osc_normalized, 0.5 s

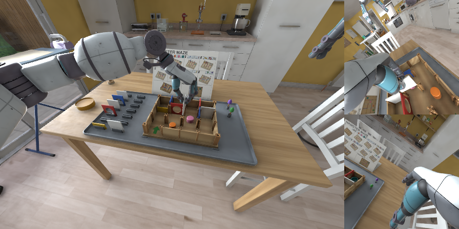R 693 -350 367, 0 0 -100, 100 0 0, 119, tips 21 -14 152, 30 130 154, 6 130 155. L 724 57 155, -1 -8 -100, -2 100 -8, 0, tips 21 -49 152, 30 -69 154, 5 -70 153. Base. Head 12 42. Camera 262 18 476, 73 15 -67, 21 -98 0

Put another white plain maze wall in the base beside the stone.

[0.000, 0.000, 0.000, 0.000, 0.000, 0.000, -1.00, 0.000, 0.000, 0.000, 0.000, 0.000, 0.000, 0.000, 0.000, 0.000, -0.001, 0.001, -0.083, 0.000, 0.000, 0.000, 1.00, 0.000, 0.000, 0.000, 0.000, 0.000, 0.000, 0.000, 0.000, 0.000, 0.000, 0.000, 0.000, 0.000, 0.000]
